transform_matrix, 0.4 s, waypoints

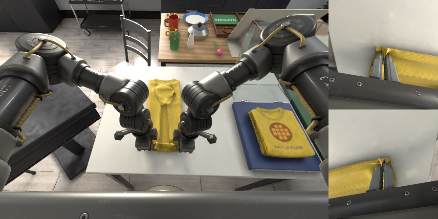R 346 -65 17, 0 14 -99, -100 3 0, 5. L 352 57 18, -1 -14 -99, 100 -3 0, 7. Base. Head 0 56. Camera 120 0 618, 56 0 -83, 0 -100 0
right matrix: -0.029 -1.000 0.001 0.346 -0.990 0.029 0.140 -0.065 -0.140 0.003 -0.990 0.017; gripper: 0.005
left matrix: 0.030 0.999 -0.009 0.352 0.990 -0.031 -0.140 0.057 -0.140 -0.005 -0.990 0.018; gripper: 0.007
base: 0.000 0.000 0.000
head: -0.002 0.977

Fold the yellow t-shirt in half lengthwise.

right matrix: -0.027 -1.000 0.014 0.349 -0.990 0.029 0.141 -0.065 -0.141 -0.010 -0.990 0.027; gripper: 0.000
left matrix: 0.032 0.999 0.004 0.355 0.990 -0.032 -0.139 0.057 -0.139 0.008 -0.990 0.027; gripper: 0.005
head: -0.004 0.976
